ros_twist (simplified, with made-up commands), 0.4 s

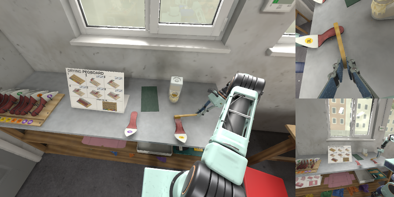R 518 -173 44, -26 55 -79, 96 14 -22, 13. Base. Head 6 49. Camera -2 143 761, 66 7 -75, 10 -99 0

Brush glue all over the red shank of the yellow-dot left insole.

twist: {linear: {x: 0.038, y: 0.000, z: -0.002}, angular: {x: -0.01, y: -0.04, z: 0.01}}
gripper: {position: 0.009}
cmd_vel: {linear: {x: 0.000, y: 0.000}, angular: {z: 0.000}}
head: {pan: 0.00, tilt: 0.00}
